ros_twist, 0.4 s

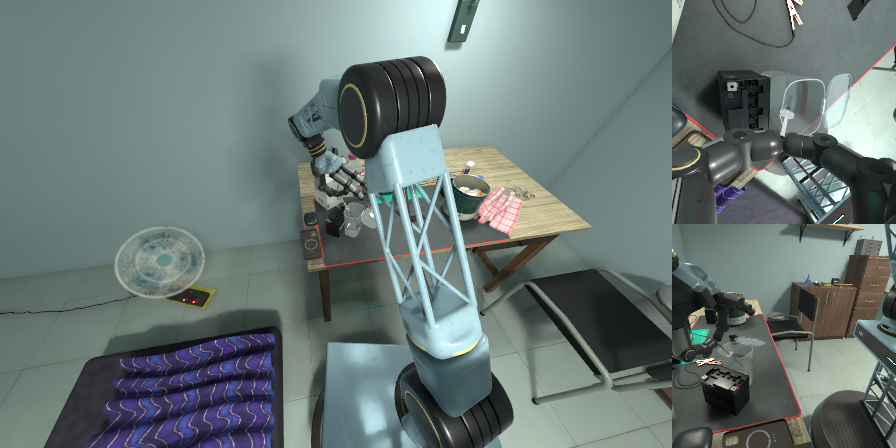R 675 211 930, -19 -43 -88, -37 -80 47, 0, tips 0 -13 158, 30 108 169, 0 8 159, -30 108 169. Base. Head 2 48. Camera 19 206 1496, 67 2 -74, 3 -100 0

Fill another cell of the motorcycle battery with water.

twist: {linear: {x: 0.000, y: 0.003, z: 0.005}, angular: {x: 0.00, y: 0.00, z: 0.00}}
gripper: {position: 0.000}
thumb: {thumb_x: 0.000, thumb_y: 0.000, thumb_z: 0.000}
index: {index_x: 0.000, index_y: 0.000, index_z: 0.000}
middle: {middle_x: 0.000, middle_y: 0.000, middle_z: 0.000}
ring: {ring_x: 0.000, ring_y: 0.000, ring_z: 0.000}
cmd_vel: {linear: {x: 0.000, y: 0.000}, angular: {z: 0.000}}
head: {pan: 0.00, tilt: 0.00}
